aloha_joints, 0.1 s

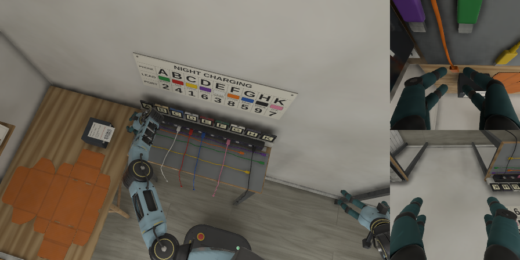R joints 27 76 22 132 -91 109 128, 390 -349 1230, 57 0 -82, 0 100 0, 112, tips 19 -66 131, 19 66 131, -19 66 131, -19 -66 131. L joints 82 45 -118 44 71 -66 14, 549 593 876, -1 60 -80, -100 -2 0, 27, tips 19 22 131, 19 -22 131, -19 -22 131, -19 22 131. Torso joints 740. Base. Camera 150 156 2227, 32 9 -94, 27 -96 0
[1.424, 0.781, -2.059, 0.760, 1.243, -1.152, 0.247, 0.25, 0.019, 0.022, 0.131, 0.019, -0.022, 0.131, -0.019, -0.022, 0.131, -0.019, 0.022, 0.131, 0.464, 1.330, 0.384, 2.306, -1.595, 1.902, 2.239, 1.00, 0.019, -0.066, 0.131, 0.019, 0.066, 0.131, -0.019, 0.066, 0.131, -0.019, -0.066, 0.131, 0.740, 0.000, 0.000, 0.000]

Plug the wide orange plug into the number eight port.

[1.370, 0.683, -2.080, 0.635, 1.211, -1.181, 0.316, 0.25, 0.019, 0.022, 0.131, 0.019, -0.022, 0.131, -0.019, -0.022, 0.131, -0.019, 0.022, 0.131, 0.464, 1.330, 0.383, 2.305, -1.596, 1.902, 2.239, 1.00, 0.019, -0.066, 0.131, 0.019, 0.066, 0.131, -0.019, 0.066, 0.131, -0.019, -0.066, 0.131, 0.740, 0.000, 0.000, 0.000]
